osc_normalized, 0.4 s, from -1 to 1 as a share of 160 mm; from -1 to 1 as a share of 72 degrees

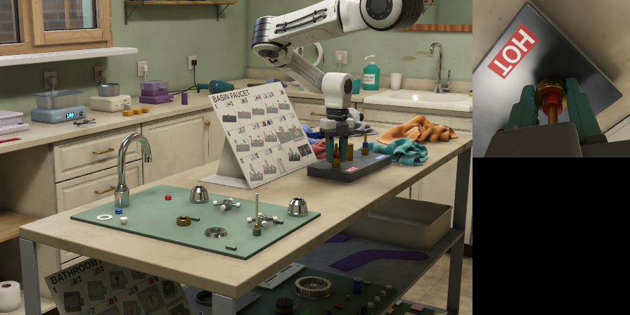R 499 -426 62, 0 0 -100, 83 55 0, 32. Base. Camera 234 1588 529, 27 -94 -23, -96 -28 0

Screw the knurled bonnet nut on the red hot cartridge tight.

[-0.005, -0.002, -0.001, -0.001, 0.003, -0.565, 0.53, 0.000, 0.000, 0.000]
